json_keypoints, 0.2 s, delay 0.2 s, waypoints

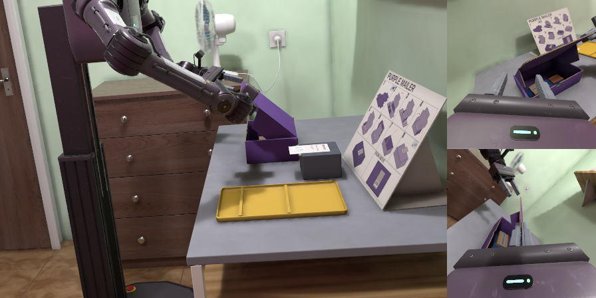R 464 -79 211, 8 99 -6, 65 -1 76, 2. L 422 171 207, 90 -36 -23, -42 -86 -30, 60. Base. Camera 523 -1803 567, -8 95 -29, 99 6 -9
{"right": {"points": [453.9, -198.8, 218.7, 456.9, -79.4, 202.9, 471.2, -79.5, 219.4]}, "left": {"points": [313.7, 214.9, 234.7, 405.3, 136.9, 195.4, 438.9, 206.0, 219.2]}, "base": [0.0, 0.0, 0.000]}

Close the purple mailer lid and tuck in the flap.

{"right": {"points": [444.4, -198.8, 207.3, 450.0, -79.6, 191.5, 462.1, -79.7, 207.4]}, "left": {"points": [323.4, 207.3, 254.4, 403.1, 124.7, 199.2, 447.2, 191.7, 228.6]}, "base": [0.0, -0.1, 0.000]}
